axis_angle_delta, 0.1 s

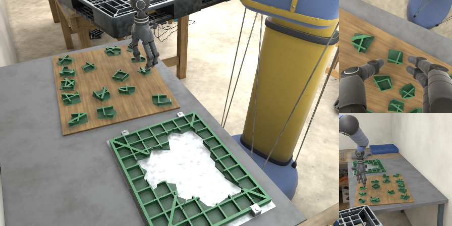R 450 -441 69, 0 0 -100, 7 100 0, 58, tips 0 -41 177, 15 40 179, -15 40 178. Base. Camera 1216 430 754, -55 -52 -65, -68 73 0

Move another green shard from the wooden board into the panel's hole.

position: 0.1 0.0 -0.3; rotation: 0.83 0.09 -0.55 0.3; gripper: 5.9; thumb: 0.0 0.0 0.0; index: 0.0 0.0 0.0; middle: 0.0 0.0 0.0
base: 0.0 0.0 0.0
